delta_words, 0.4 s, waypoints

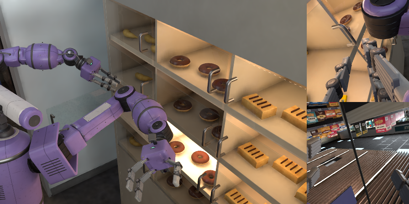R -2 719 632, -11 8 -99, 88 -45 -13, 128. L -188 740 1306, 86 41 -31, -44 29 -85, 28. Camera 1102, 0 54 84, 100 1 0

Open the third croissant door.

R right 63 near 13 tipnear 18 ccw 25 tipright 7 L right 67 down 18 near 16 tipnear 21 ccw 4 tipright 11
